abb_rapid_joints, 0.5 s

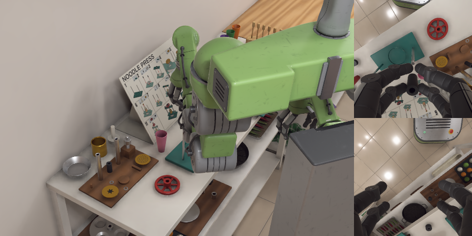R joints 9 -37 68 83 64 -153 -34, 389 -245 211, 0 0 -100, 0 100 0, 79, tips 18 -48 146, 18 48 147, -18 48 147, -18 -48 147. L joints -11 14 47 57 107 162 36, 567 102 276, 1 0 -100, -13 99 0, 2, tips 18 10 145, 18 -8 144, -18 -16 146, -18 15 146. Torso joints 842. Base. Camera -631 543 1216, 74 -26 -62, -32 -95 1
T_ROB_R: MoveAbsJ [8.6,-36.7,68.1,83.2,64.2,-152.8,-34.5], vmax, fine, tool0;
T_ROB_R: g_MoveTo 79.3;
T_ROB_R: Set_thumb [18.4,-47.8,146.3];
T_ROB_R: Set_index [18.4,47.6,146.8];
T_ROB_R: Set_middle [-18.4,47.6,146.8];
T_ROB_R: Set_ring [-18.4,-47.6,146.8];
T_ROB_L: MoveAbsJ [-11.2,14.1,46.9,57.2,107.2,162.1,36.3], vmax, fine, tool0;
T_ROB_L: g_MoveTo 1.7;
T_ROB_L: Set_thumb [18.4,9.9,144.6];
T_ROB_L: Set_index [18.4,-7.8,143.8];
T_ROB_L: Set_middle [-18.4,-16.1,146.0];
T_ROB_L: Set_ring [-18.4,15.3,146.4];
Set_torso [842.2];
Set_base [0.0,0.0,0.0];

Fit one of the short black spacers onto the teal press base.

T_ROB_R: MoveAbsJ [8.6,-36.3,67.3,83.5,63.7,-152.3,-34.9], vmax, fine, tool0;
T_ROB_R: g_MoveTo 79.7;
T_ROB_R: Set_index [18.4,47.6,146.6];
T_ROB_R: Set_middle [-18.4,47.6,146.6];
T_ROB_R: Set_ring [-18.4,-47.6,146.6];
T_ROB_L: MoveAbsJ [-12.0,8.2,49.5,59.5,108.9,160.2,38.8], vmax, fine, tool0;
T_ROB_L: g_MoveTo 1.3;
T_ROB_L: Set_index [18.4,-7.3,143.5];
T_ROB_L: Set_middle [-18.4,-7.8,143.2];
T_ROB_L: Set_ring [-18.4,7.0,143.6];
Set_torso [844.9];
